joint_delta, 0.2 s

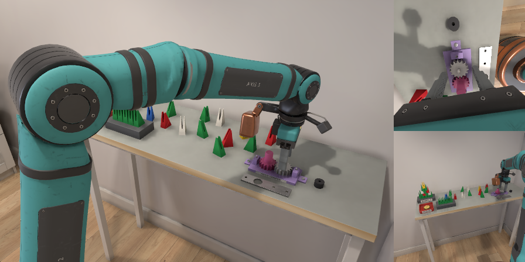R joints 4 9 99 0 73 -121, 731 -51 55, 0 0 -100, -90 -44 0, 60. Camera 84 -456 587, 54 66 -52, 77 -63 -1

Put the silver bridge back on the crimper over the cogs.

R502470510500520522500
